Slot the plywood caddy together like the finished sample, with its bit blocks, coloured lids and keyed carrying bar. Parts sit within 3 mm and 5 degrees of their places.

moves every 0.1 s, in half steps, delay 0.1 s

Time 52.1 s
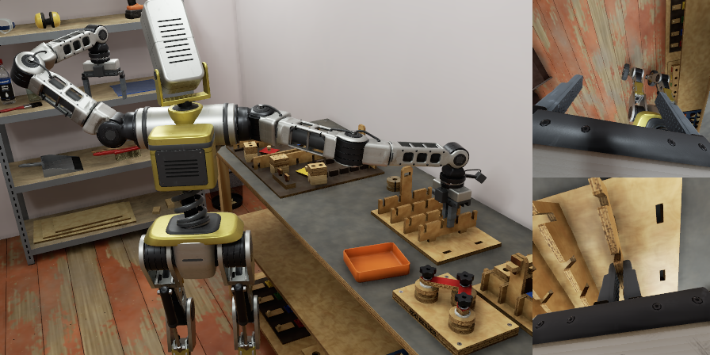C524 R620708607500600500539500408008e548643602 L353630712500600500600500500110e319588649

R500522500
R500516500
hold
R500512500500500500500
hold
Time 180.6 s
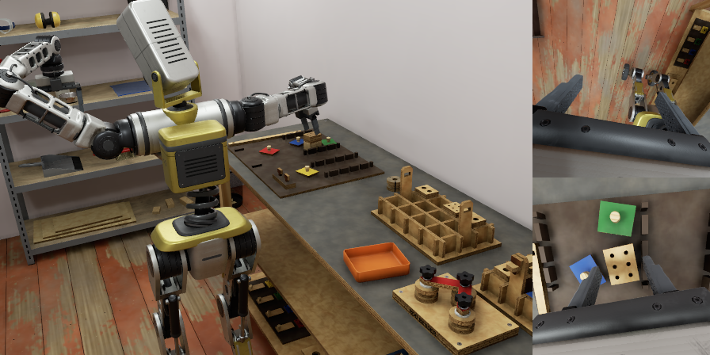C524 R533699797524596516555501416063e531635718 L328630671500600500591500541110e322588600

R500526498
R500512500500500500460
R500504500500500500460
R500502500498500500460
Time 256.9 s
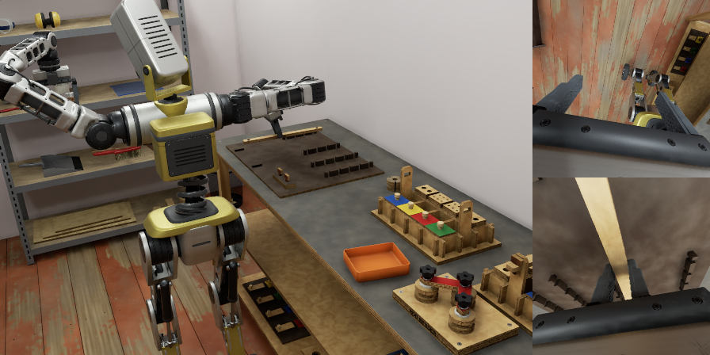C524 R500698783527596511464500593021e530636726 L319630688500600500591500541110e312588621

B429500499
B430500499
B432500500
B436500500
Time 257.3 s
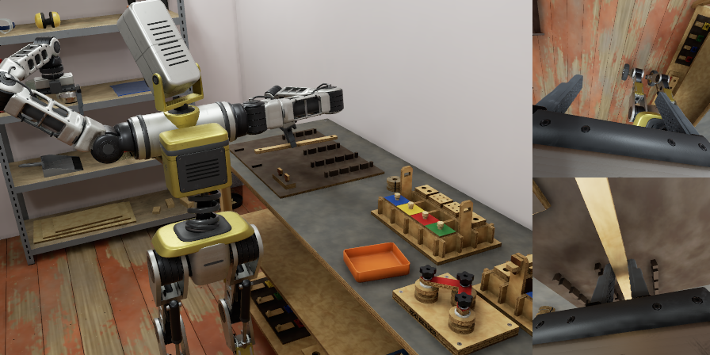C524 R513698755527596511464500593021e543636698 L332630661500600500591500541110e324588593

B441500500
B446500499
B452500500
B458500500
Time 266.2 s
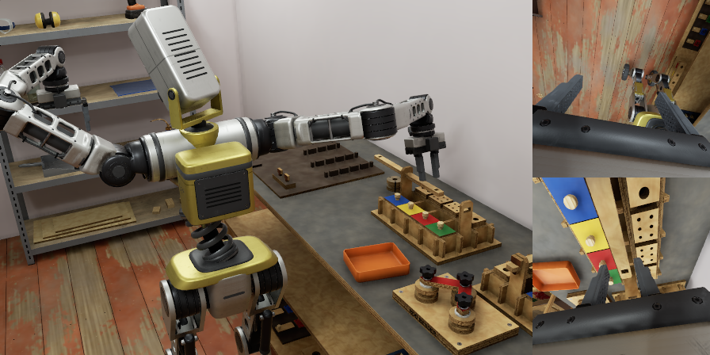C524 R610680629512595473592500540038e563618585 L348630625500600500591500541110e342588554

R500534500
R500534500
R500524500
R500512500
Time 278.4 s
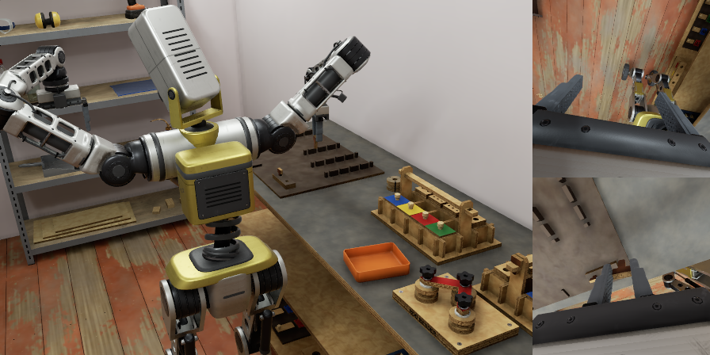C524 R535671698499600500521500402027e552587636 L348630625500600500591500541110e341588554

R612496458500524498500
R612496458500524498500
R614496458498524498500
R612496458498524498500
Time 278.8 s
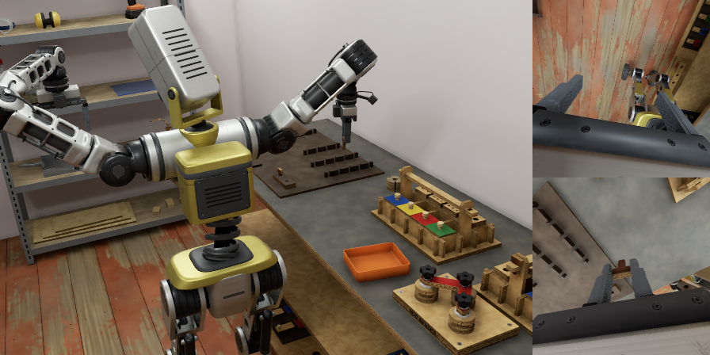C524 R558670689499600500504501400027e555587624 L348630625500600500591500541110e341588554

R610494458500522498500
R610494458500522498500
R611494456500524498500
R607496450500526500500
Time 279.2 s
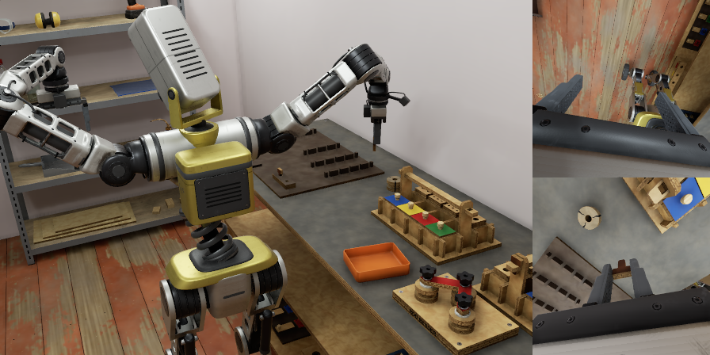C524 R582668680500600500487500401027e557589618 L348630625500600500591500541110e341588554

R601496441500526500500
R594494433498528498500
R586494425498530498500
R577492414500530498500e508514468
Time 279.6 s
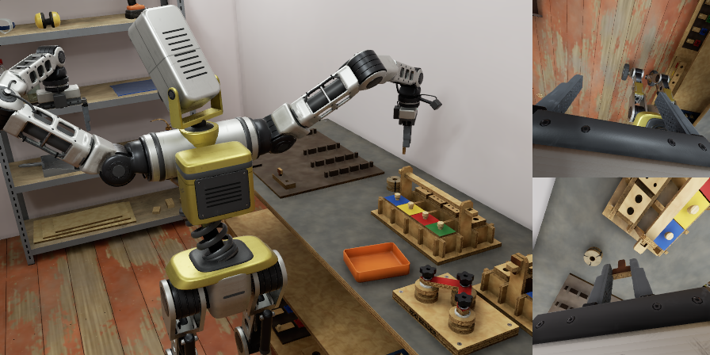C524 R603667667500600500467500406027e559592614 L348630625500600500591500541110e341588554

R567492406500532500500
R556492397500532500500
R546492392498532500500
R534492390498532498500
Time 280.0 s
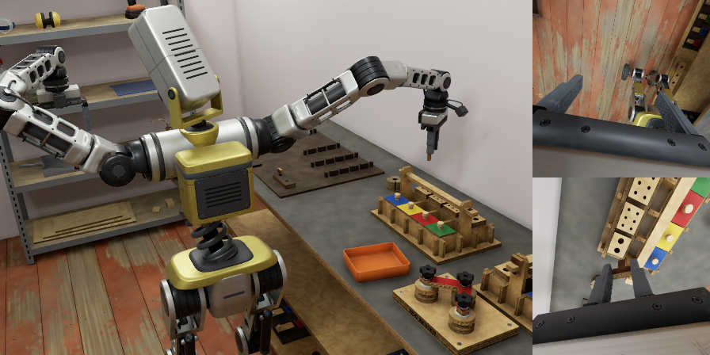C524 R617666646499600501446500416027e560594607 L348630625500600500591500541110e341588554

R526494387500532498500
R520494383500532500500
R518494383500532502500e483484485
R518492385498532500500e485476511
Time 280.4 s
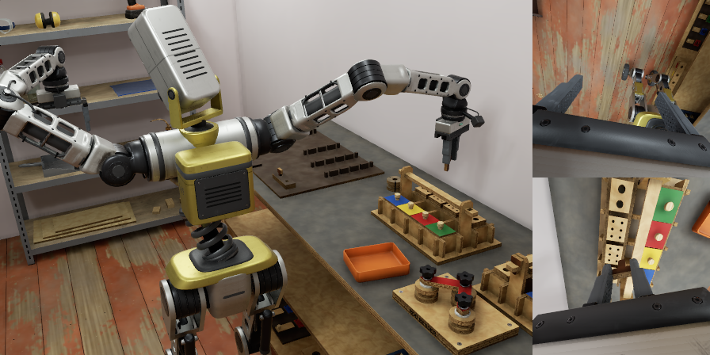C524 R623665622500600501427500431027e558594597 L348630625500600500591500541110e341588554

R520490387498532498500e494486508
R518496389498532500500e503508490
R518506391500530500500e509524476
R515530411500524500500
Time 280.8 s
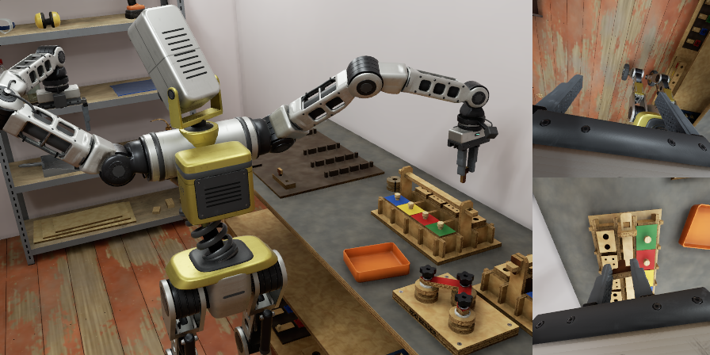C524 R627664597500600500413500451027e556592596 L348630625500600500591500541110e341588554

R510550434498518500500
R506554466498510500500
R503542490
R500522502
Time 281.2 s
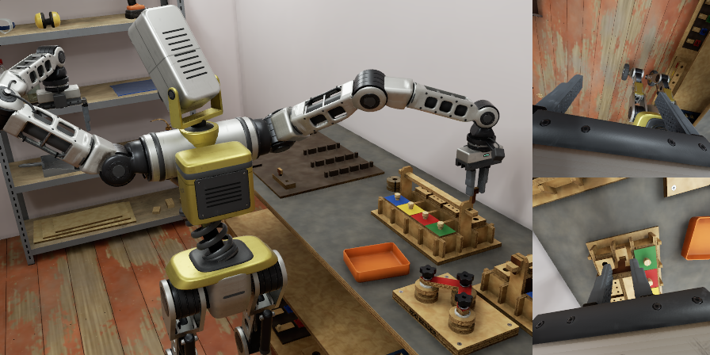C524 R629673585500600500408500461027e559600591 L348630625500600500591500541110e341588554

R500508502
hold
R500500500
hold
R498508504
R496518506
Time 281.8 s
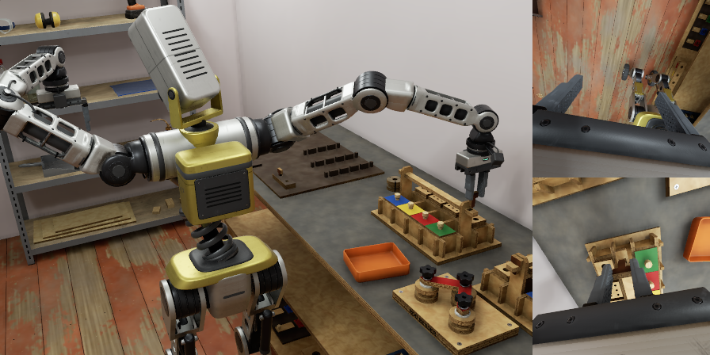C524 R629675586500600500408500461027e559601591 L348630625500600500591500541110e341588554

R496522506
R498522502
R500526500
R500534500
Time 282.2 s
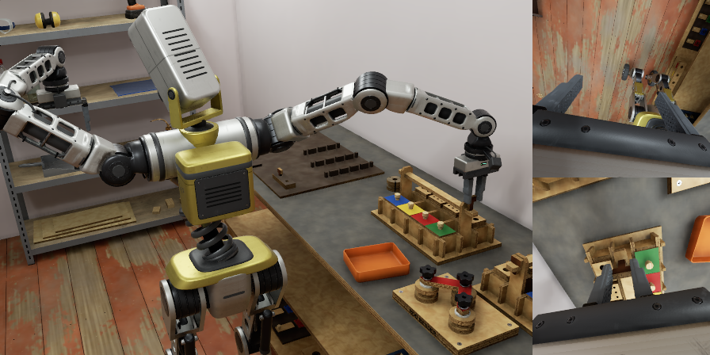C524 R628679587500600500408500461027e560601591 L348630625500600500591500541110e341588554

R500538502
R500536502
R500524502
R500514502
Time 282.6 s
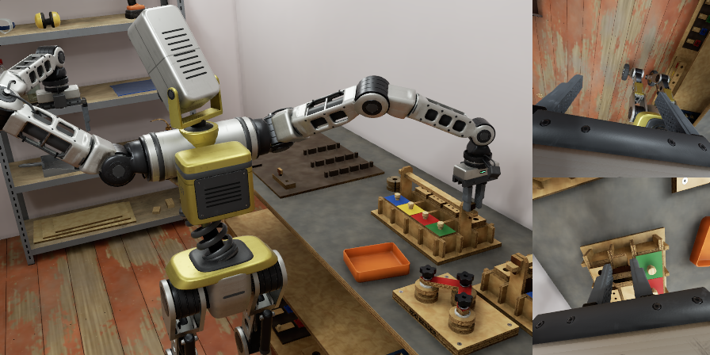C524 R628684587500600500408500461027e561604591 L348630625500600500591500541110e341588554

hold
hold
R500508500
R500502500500500502513
R500500500
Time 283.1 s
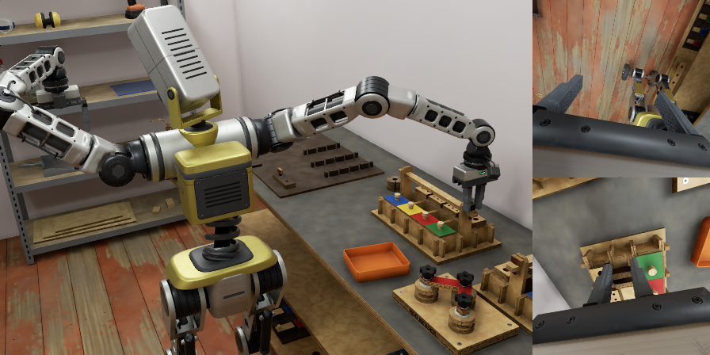C524 R628685586500600500408500461027e561604591 L348630625500600500591500541110e341588554

hold
hold
R500496500
R500480500
R500458502500498500500
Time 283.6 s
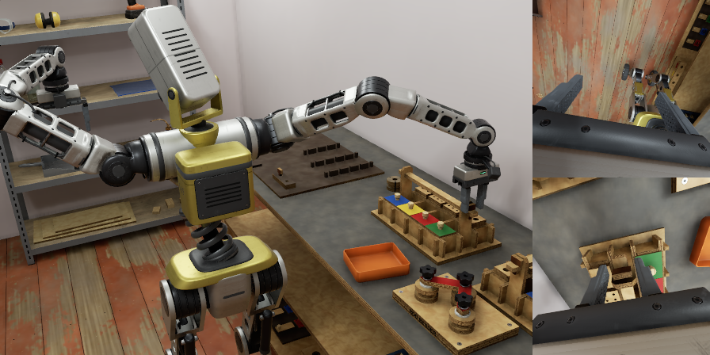C524 R628684586500600500408500461040e561604591 L348630625500600500591500541110e341588554

R495432516500496500500
R492420536500492500500
R486438569500484500500
R481468599500476500500
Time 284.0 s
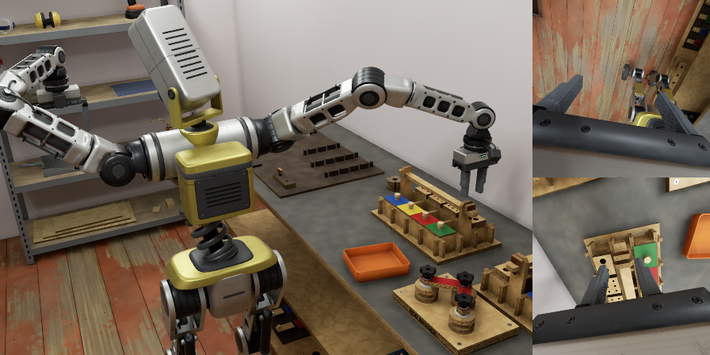C524 R627672590500600500409500458040e558597593 L348630625500600500591500541110e341588554

R478494613500472500500
R478506617500472500500
R476512617500472500500
R476512617502472500500e502492540
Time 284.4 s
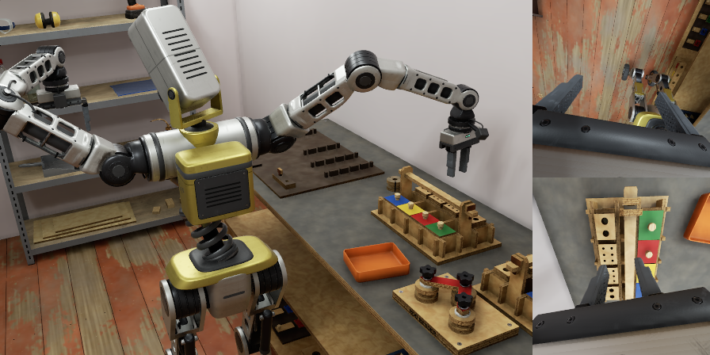C524 R623668613500600499419500441040e555589602 L348630625500600500591500541110e341588554

R478512615502472500500e506498540
R478512615500472500500e507502546
R476512617500472500500
R472512617502470500500
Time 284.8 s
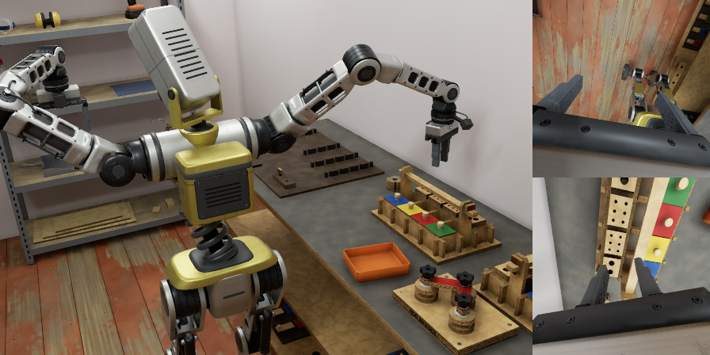C524 R618671638500600499433500426040e556588612 L348630625500600500591500541110e342588554

R466510612502470500500
R458512608500472500500
R446512605500472500500
R437512599502470502500
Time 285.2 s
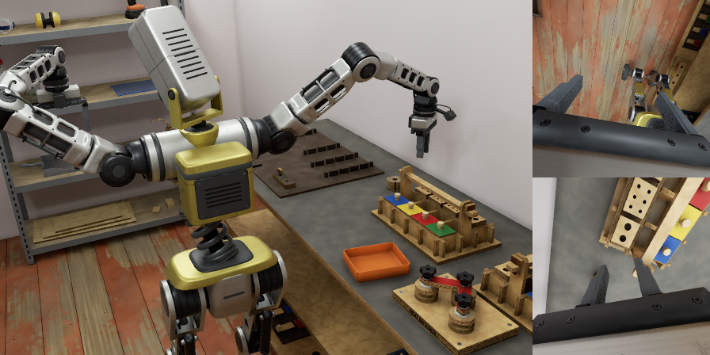C524 R610673662500600499451500413040e556589624 L348630625500600500591500541110e342588554

R427510590502470502500
R417510582500472500500
R408510573500474500500
R402510567502474500500
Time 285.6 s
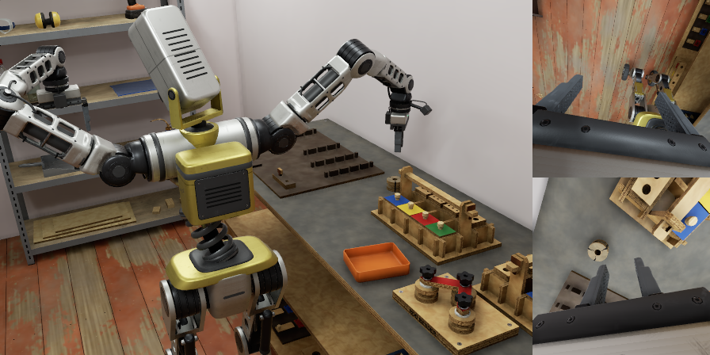C524 R595676682500600499471499404040e554588632 L348630625500600500591500541110e342588554

R397510556502476500500e481486519
R393508548500476500500
R391508546500476502500
R389508544502478502500
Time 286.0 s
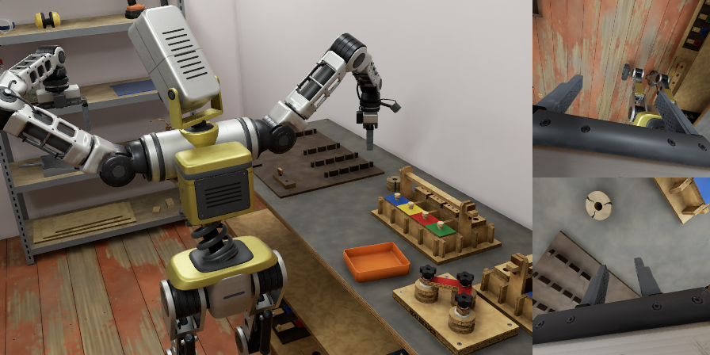C524 R573678694501600499489500401040e549584638 L348630625500600500591500541110e342588554

R390510542502478500500e484498527
R390510542500476500500e494508530
R389510544500476502500e500518534
R391508544500478502500e490516543
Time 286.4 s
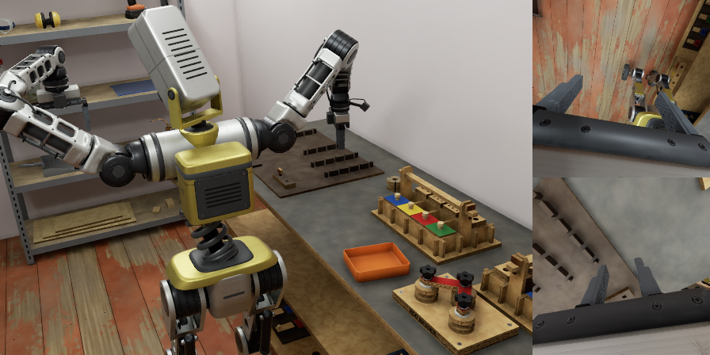C524 R549680703501600500507500400040e545584644 L348630625500600500591500541110e342588554

R391508544500478500500e475510553
R389510544500476500500e477518555
R389510544502476502500e473522557
R393514544502478502500e469526560
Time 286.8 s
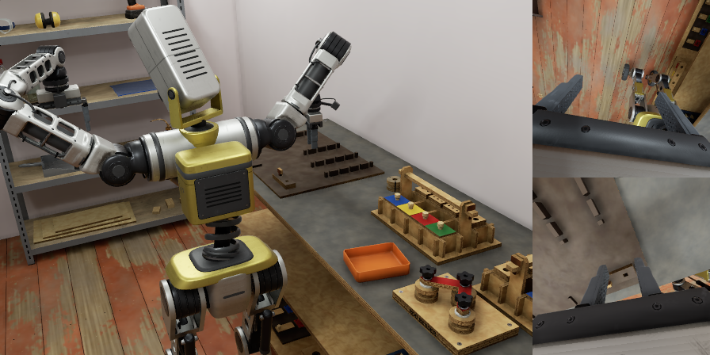C524 R525682713501600499524499403040e541587655 L348630625500600500591500541110e342588554

R402526543502480502500e464532564
R414544535500482502500e467540562
R443566525500488500500e475546555
R469578514502494500500e482544543
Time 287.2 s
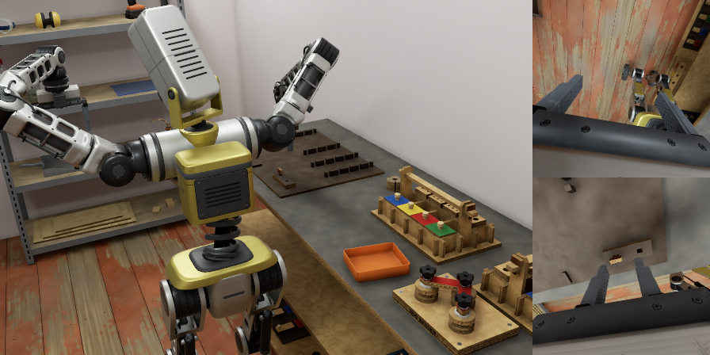C524 R504687721500600499538499408040e534593669 L348630625500600500591500541110e341588554

R490568505502498502500e486534529
R498546502
R502524500
hold
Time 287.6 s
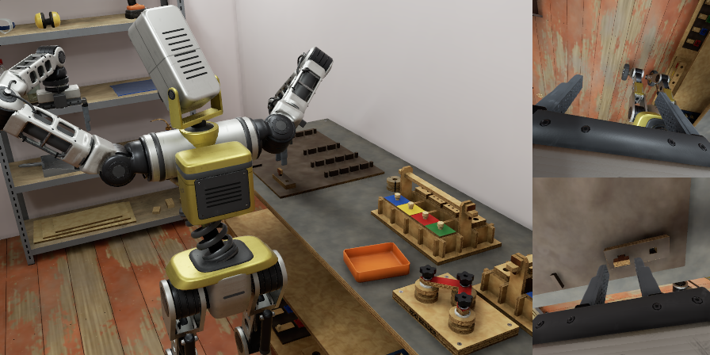C524 R500701723500600500541500409040e530601676 L348630625500600500591500541110e341588554

hold
hold
R500514500
R500528500
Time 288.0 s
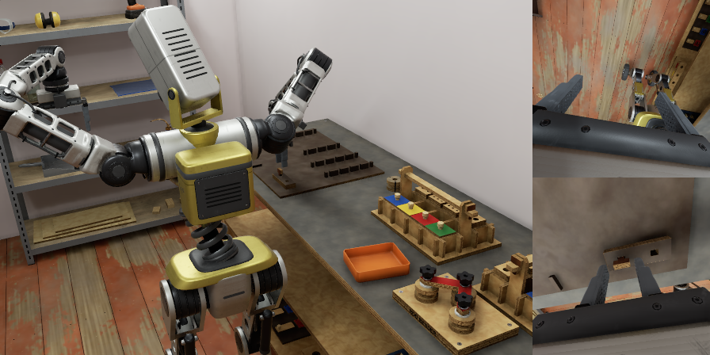C524 R500702723500600500541500409040e530601676 L348630625500600500591500541110e342588554

R500534502
R500528502
R500518500
R500508500500500500460
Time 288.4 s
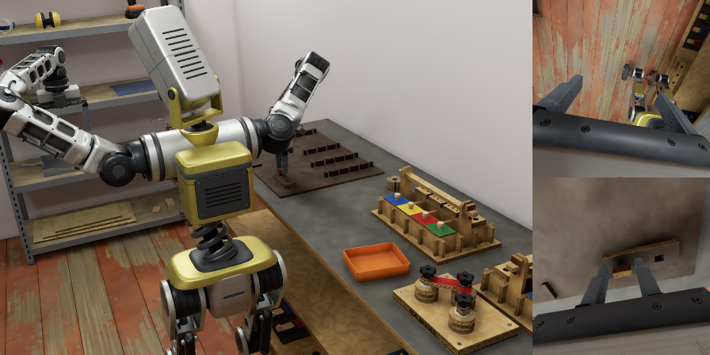C524 R500709723500600500541500409040e528604679 L348630625500600500591500541110e342588554

R500504500
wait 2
R500498500
R500482500
R500458500
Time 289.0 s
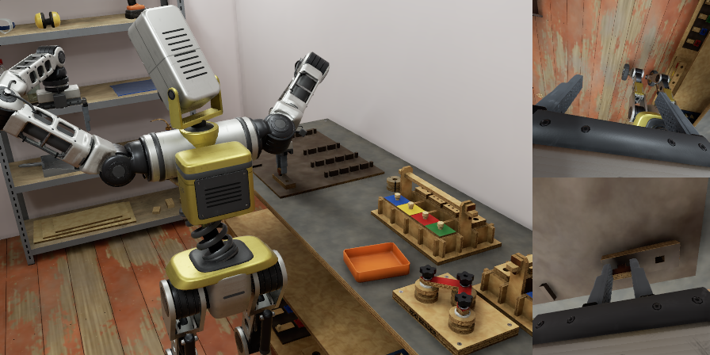C524 R500709723500600500541500409027e528605679 L348630625500600500591500541110e342588554

R500424498
R504402496500498500500
R525400483500488500500
R552414467500476498500
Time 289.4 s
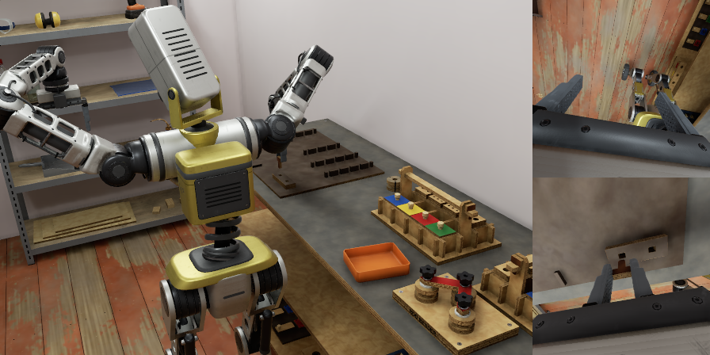C524 R500695723500600500541501409027e532598673 L348630625500600500591500541110e341588554

R579440448498464498500e584494420
R593464439498458500500e593514413
R598478435498456500500e583518408
R596480435498454498500e563508407
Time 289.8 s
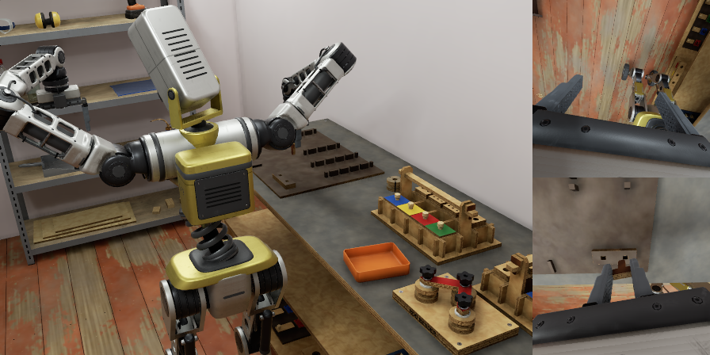C524 R515681713500600501561501421027e548595656 L348630625500600500591500541110e341588554

R598480435498454498500e543496406
R602480433500454498500e529488403
R602478433500452500500e517484405
R602478433498452500500e511488408
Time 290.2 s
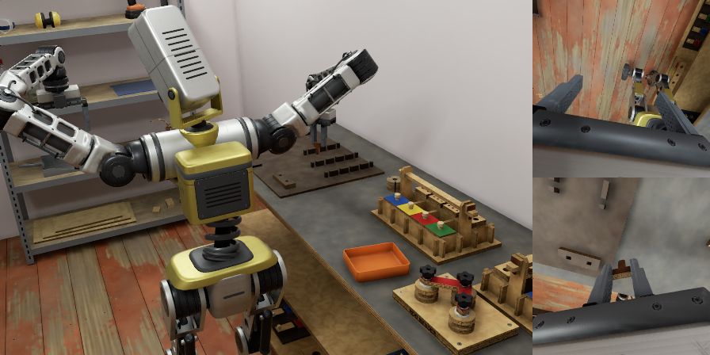C524 R536676700500600501584501446027e559595636 L348630625500600500591500541110e341588554

R604478434498454498500
R604476434500454498500
R604476434500454498500
R602476433498454498500
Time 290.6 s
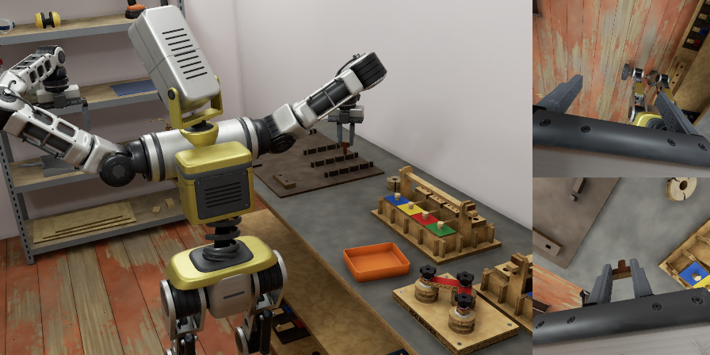C524 R557671686499600501597501477027e561594617 L348630625500600500591500541110e341588554

R602478433498454498500
R602478433500452500500
R602478435500452500500
R598482437500454498500
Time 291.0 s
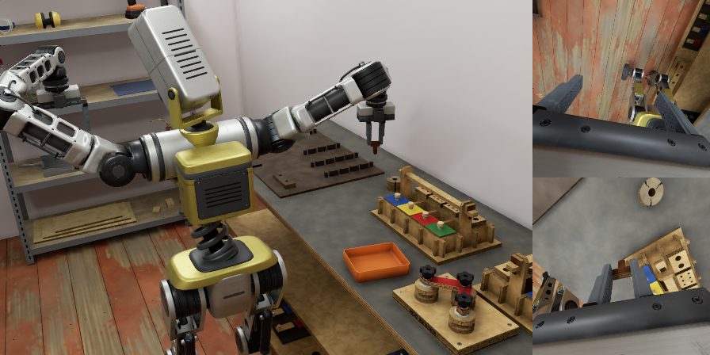C524 R579667671499600500599501511027e561597603 L348630625500600500591500541110e341588554

R577510450500464498500
R552542465498474498500
R527552483498486500500
R510546497
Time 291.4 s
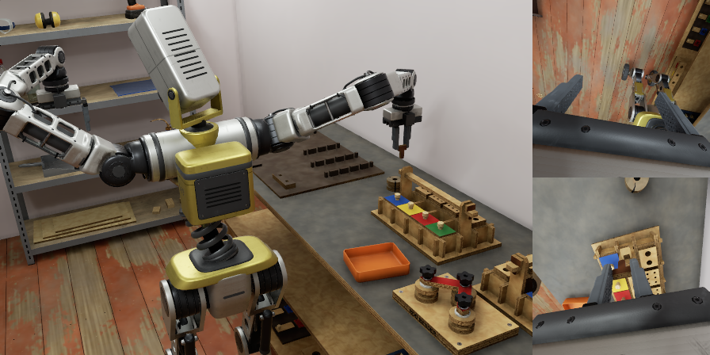C524 R595667661500600501594500535027e562603597 L348630625500600500591500541110e342588554

R500526500
R498510500
hold
hold
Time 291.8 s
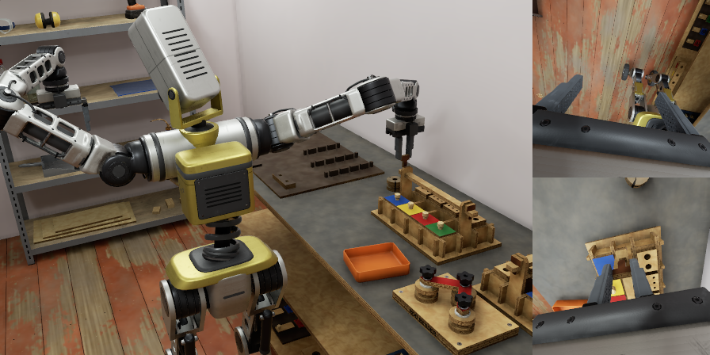C524 R597675660500600500592500539027e564605598 L348630625500600500591500541110e342588554

R502508500
R504516498500498498500
R504520498
R500522498
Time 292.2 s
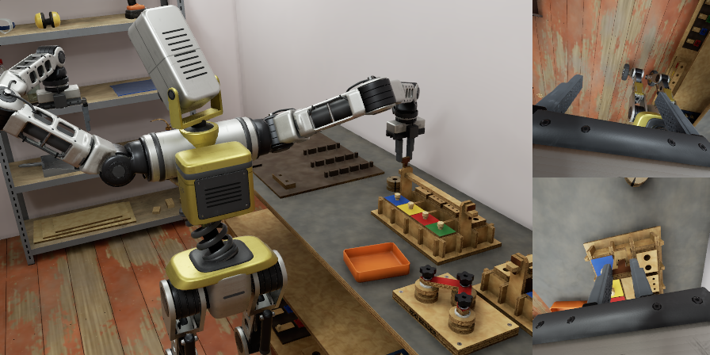C524 R597677659500600500592500540027e564605598 L348630625500600500591500541110e342588554

R500526500
R500532500e508518500
R500538500
R500538500
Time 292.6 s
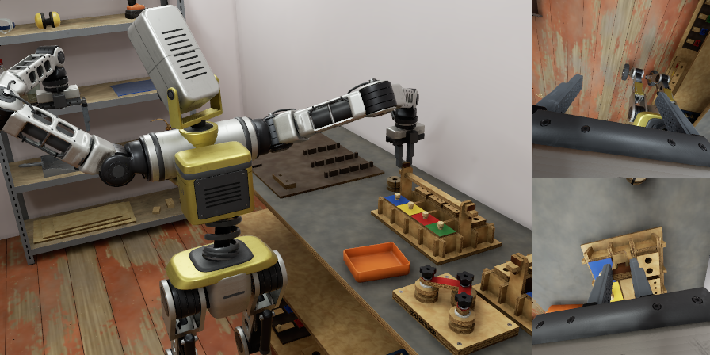C524 R597682659501600500592499540027e565607598 L348630625500600500591500541110e341588554

R500526500
hold
hold
hold
R500506500
